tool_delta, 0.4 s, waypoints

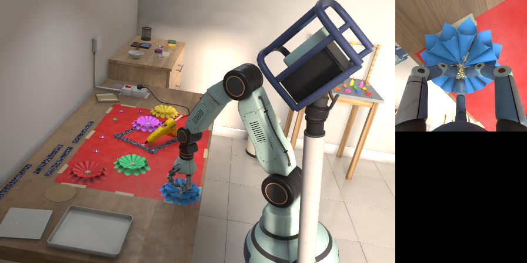R 54 943 1330, -1 100 1, -45 -1 89, 16, tips 0 -16 133, 14 8 131, -14 7 132. Base. Camera 1722, 6 45 89, 99 -13 0

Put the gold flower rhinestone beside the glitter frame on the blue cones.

R500500519501499500485t500501499i499499499m502499499 B500500500
